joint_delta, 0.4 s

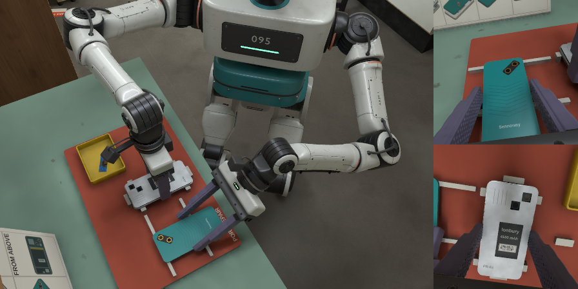R joints 111 31 -101 82 -72 93 97, 516 -170 43, 0 0 -100, -74 -67 0, 70. L joints 65 20 -57 94 -127 60 15, 613 -61 36, 55 -61 -57, -74 -67 0, 73. Torso joints 201. Camera 931 60 870, -55 -12 -83, -23 97 1

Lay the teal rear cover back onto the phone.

R486501494503494487500480 L500499500497501499498490
